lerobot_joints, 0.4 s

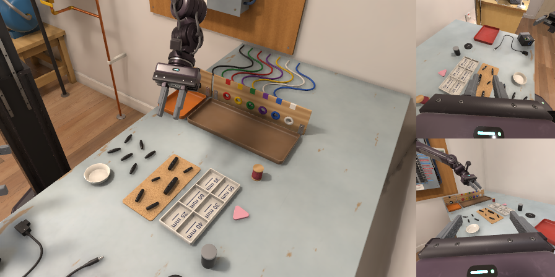R joints 7 53 -60 79 0 51 -151, 396 -145 965, 39 92 -8, 92 -39 1, 110. L joints 16 58 -45 87 -32 15 -149, 494 216 974, 40 -69 -60, -87 -49 -2, 32. Torso joints 945. Camera 985 -156 1455, -50 53 -68, 71 71 3
{"right_j1.pos": 7.0, "right_j2.pos": 52.7, "right_j3.pos": -60.2, "right_j4.pos": 79.5, "right_j5.pos": 0.2, "right_j6.pos": 51.5, "right_j7.pos": -150.7, "right_grip.pos": 100, "left_j1.pos": 15.9, "left_j2.pos": 58.1, "left_j3.pos": -45.2, "left_j4.pos": 87.1, "left_j5.pos": -32.1, "left_j6.pos": 15.3, "left_j7.pos": -148.9, "left_grip.pos": 29, "t1.pos": 945.0}

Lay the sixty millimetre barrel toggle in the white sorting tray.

{"right_j1.pos": 6.9, "right_j2.pos": 52.7, "right_j3.pos": -60.2, "right_j4.pos": 79.6, "right_j5.pos": 0.2, "right_j6.pos": 51.5, "right_j7.pos": -150.8, "right_grip.pos": 100, "left_j1.pos": 36.3, "left_j2.pos": 48.5, "left_j3.pos": -52.9, "left_j4.pos": 76.5, "left_j5.pos": -51.2, "left_j6.pos": 10.5, "left_j7.pos": -152.5, "left_grip.pos": 29, "t1.pos": 945.0}
